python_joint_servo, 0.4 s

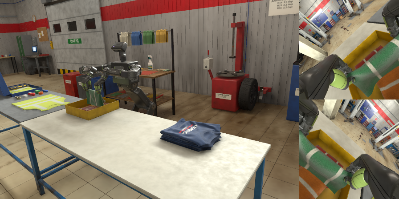R joints 89 39 -82 122 54 -86 75, 473 -92 204, 6 0 -100, 99 11 6, 5, tips 15 32 124, 22 52 126, 3 53 128, -12 48 122, -28 49 109. L joints 92 42 -85 122 56 -84 75, 473 108 205, 4 0 -100, -99 9 -4, 3, tips 18 -32 125, 22 -52 126, 2 -49 126, -12 -47 122, -28 -49 109. Torso joints 403. Base. Camera 1659 1900 729, -70 -66 -29, -67 74 -6
right.servo_j([1.553, 0.684, -1.435, 2.121, 0.937, -1.505, 1.305])
right.gripper.move(0.005)
right.move_thumb(0.015, 0.032, 0.124)
right.move_index(0.022, 0.052, 0.126)
right.move_middle(0.003, 0.053, 0.128)
right.move_ring(-0.012, 0.048, 0.122)
right.move_little(-0.028, 0.049, 0.109)
left.servo_j([1.599, 0.732, -1.479, 2.126, 0.980, -1.470, 1.313])
left.gripper.move(0.003)
left.move_thumb(0.018, -0.032, 0.125)
left.move_index(0.022, -0.052, 0.126)
left.move_middle(0.002, -0.049, 0.126)
left.move_ring(-0.012, -0.047, 0.122)
left.move_little(-0.028, -0.049, 0.109)
torso.move(0.403)
base.move(0.000, 0.000, 0.000)

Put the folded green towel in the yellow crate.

right.servo_j([1.491, 0.675, -1.478, 2.075, 0.866, -1.445, 1.302])
right.gripper.move(0.000)
right.move_thumb(0.020, 0.072, 0.106)
right.move_index(0.019, 0.030, 0.115)
right.move_middle(0.005, 0.037, 0.119)
right.move_ring(-0.012, 0.047, 0.122)
right.move_little(-0.028, 0.050, 0.109)
left.servo_j([1.538, 0.726, -1.525, 2.084, 0.907, -1.409, 1.311])
left.gripper.move(0.000)
left.move_thumb(0.020, -0.071, 0.106)
left.move_index(0.018, -0.027, 0.114)
left.move_middle(0.005, -0.037, 0.119)
left.move_ring(-0.012, -0.048, 0.122)
